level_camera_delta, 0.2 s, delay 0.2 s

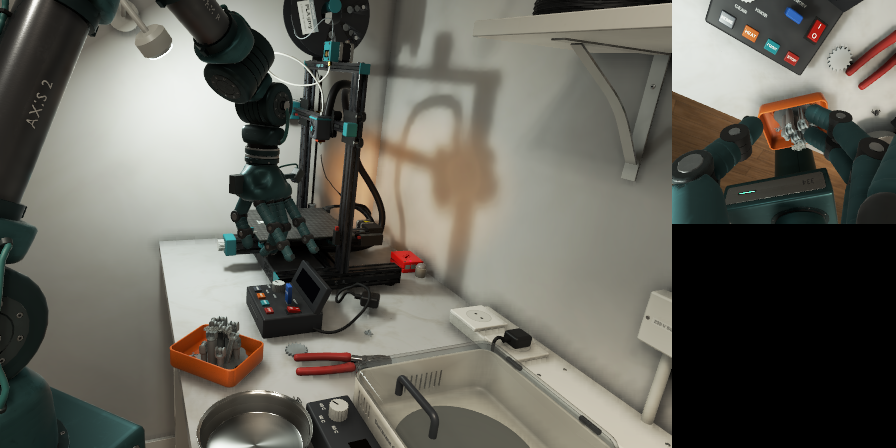R -115 310 822, 1 100 -5, 81 -3 -58, 35, tips 0 -28 144, 35 100 131, 12 25 146, -12 25 146, -35 103 129. Camera 493, 3 30 95, 100 -9 0

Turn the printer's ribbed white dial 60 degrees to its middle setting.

R512499544492565481501t500500500i500503498m500501500r500500500l500499501
